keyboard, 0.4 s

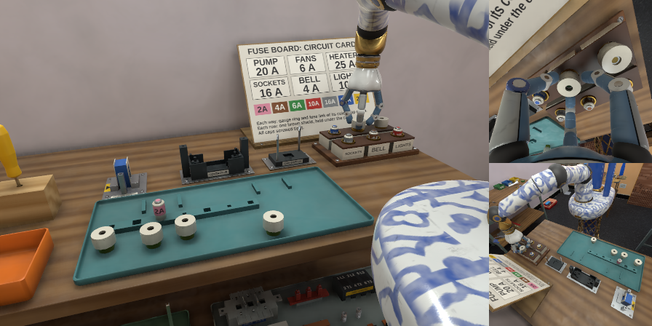R 313 295 875, -2 100 -1, 64 0 -76, 41, tips 0 -29 146, 25 13 146, -24 14 146. Base. Camera 371, -2 43 90, 100 4 0

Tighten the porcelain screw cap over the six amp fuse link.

> r1 i1 q46 z2 index 2 1 0 middle -1 0 0
